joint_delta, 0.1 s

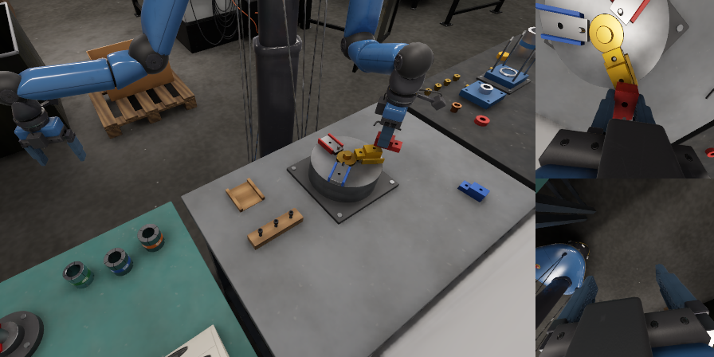R joints 69 26 71 0 -97 -69, 262 -696 121, 0 0 -100, 0 -100 0, 94. L joints -2 -5 121 0 -114 -125, 392 207 164, 2 1 -100, -80 60 -2, 32. Torso joints 845. Base. Camera 939 -213 715, -64 10 -76, 17 99 -1

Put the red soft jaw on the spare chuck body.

L410466534500500486468 B500500500
